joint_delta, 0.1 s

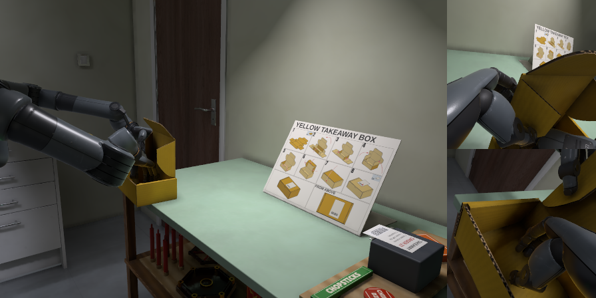R joints 52 31 -73 100 27 -64 61, 550 63 820, -1 -1 -100, 91 42 -1, 33, tips 16 22 123, 26 71 125, 6 72 125, -15 71 121. L joints 53 67 -61 97 127 -26 15, 624 105 942, -17 -81 -56, -98 22 -2, 44, tips 17 -12 124, 26 -73 124, 6 -73 125, -15 -73 121. Torso joints 632. Base. Camera 56 -1101 1261, 58 78 -23, 80 -60 2

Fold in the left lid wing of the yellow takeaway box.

R501486491471518503492509t500500500i502519501m500498500r500500500 L499488506480503489492496t500499500i500504500m500505500r500506500 T499 B500500500
